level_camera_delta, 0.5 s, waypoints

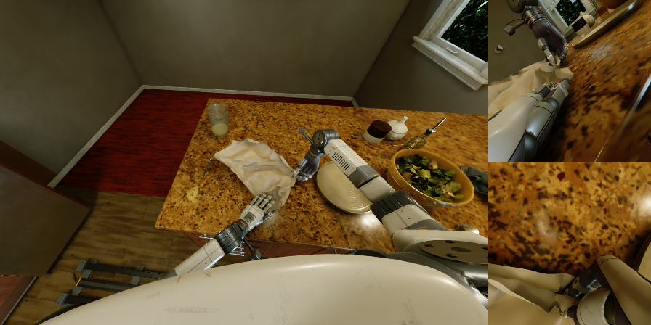R 240 653 417, -62 63 -46, 52 78 36, 0, tips 13 42 125, 20 51 126, 4 51 127, -12 47 121, -28 49 109. L 73 729 241, 29 92 28, -59 40 -70, 29, tips 56 -104 74, 27 -143 97, 4 -153 102, -18 -144 97, -39 -123 85. Base. Head -9 53. Camera 1598, 0 80 60, 100 0 0

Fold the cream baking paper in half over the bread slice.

R499514500499499500500t504520492i500487495m501492497r500500500 L499505499497500502497t500500500i499501501m502506506r500503505l500500500 B500500500 E499500
